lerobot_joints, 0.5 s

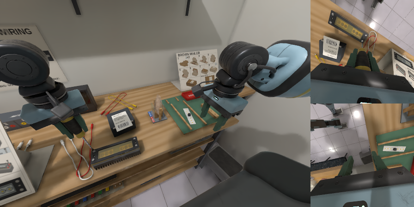R joints 133 71 -85 132 -72 101 -27, 354 -302 191, 0 0 -100, 100 -1 0, 55. L joints 137 33 -94 105 108 -92 90, 464 125 202, 0 -1 -100, -30 95 -1, 29. Torso joints 406. Base. Head -21 39. Camera 193 -31 473, 72 -28 -63, -36 -93 0
{"right_j1.pos": 133.1, "right_j2.pos": 71.1, "right_j3.pos": -85.0, "right_j4.pos": 132.0, "right_j5.pos": -71.8, "right_j6.pos": 101.3, "right_j7.pos": -26.6, "right_grip.pos": 50, "left_j1.pos": 136.9, "left_j2.pos": 33.1, "left_j3.pos": -94.1, "left_j4.pos": 105.2, "left_j5.pos": 108.1, "left_j6.pos": -92.0, "left_j7.pos": 89.5, "left_grip.pos": 26, "t1.pos": 406.4, "forward.pos": 0.0, "left.pos": 0.0, "turn_left.pos": 0.0, "pan.pos": -21.1, "tilt.pos": 39.2}

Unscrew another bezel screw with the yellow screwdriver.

{"right_j1.pos": 133.1, "right_j2.pos": 71.0, "right_j3.pos": -85.0, "right_j4.pos": 132.0, "right_j5.pos": -71.7, "right_j6.pos": 101.3, "right_j7.pos": -26.6, "right_grip.pos": 50, "left_j1.pos": 132.0, "left_j2.pos": 33.6, "left_j3.pos": -87.9, "left_j4.pos": 104.9, "left_j5.pos": 105.3, "left_j6.pos": -96.1, "left_j7.pos": 22.2, "left_grip.pos": 0, "t1.pos": 406.0, "forward.pos": 0.0, "left.pos": 0.0, "turn_left.pos": 0.0, "pan.pos": -21.1, "tilt.pos": 39.2}
